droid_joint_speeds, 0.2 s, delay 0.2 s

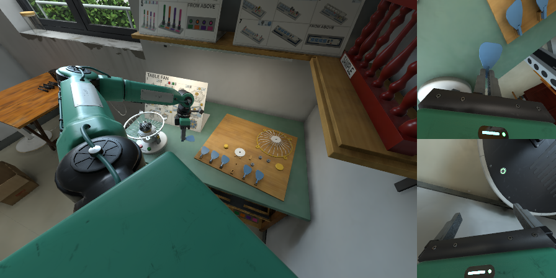R joints -52 10 -5 79 8 -26 44, -81 -305 435, 0 1 -100, 64 77 1, 110. L joints 82 86 -108 102 -82 81 -15, 378 535 879, -32 -16 -94, -43 -86 29, 6. Torso joints 682. Base. Head 46 49. Camera 105 58 1471, 46 47 -75, 72 -70 0

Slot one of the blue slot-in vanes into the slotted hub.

[0.00, 0.00, 0.00, 0.00, 0.00, 0.00, 0.00, 0.00, 0.21, 0.39, 0.41, 0.24, -0.05, 0.43, 0.02, 1.00, 0.000, 0.000, 0.000, 0.00, 0.00, 0.00]
